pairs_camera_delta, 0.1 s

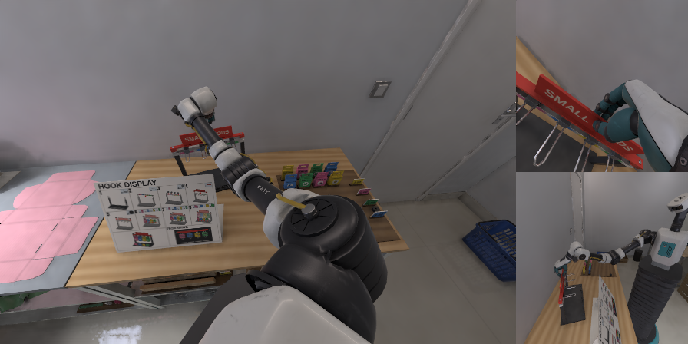R -241 -190 802, -1 65 76, -39 -70 60, 0, tips 15 39 124, 23 54 125, 6 53 126, -10 43 56, -22 42 51. Base. Head -56 46. Camera 732, 0 -69 -72

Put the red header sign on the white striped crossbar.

position x=+0 y=+3 z=+3 grip=-1 thumb thumb_x=+1 thumb_y=+15 thumb_z=-6 index index_x=-1 index_y=-7 index_z=-2 middle middle_x=+0 middle_y=-9 middle_z=-5 ring ring_x=+0 ring_y=-1 ring_z=+1 little little_x=+1 little_y=-1 little_z=+1 | base forward=+0 left=+0 turn_left=+0.0 | head pan=+0.1 tilt=-0.1
